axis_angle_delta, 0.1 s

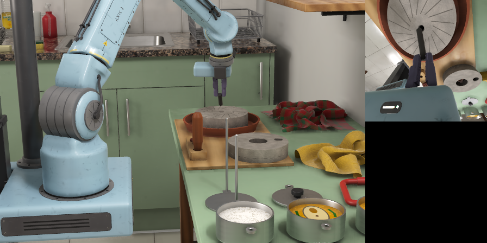R 452 406 912, 5 22 -97, 97 -24 -1, 10. Camera 194 -1308 1285, 8 96 -26, 100 -9 -2

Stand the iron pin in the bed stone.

position: 0.3 0.8 0.6; rotation: -0.94 0.20 0.27 9.4; gripper: 0.0
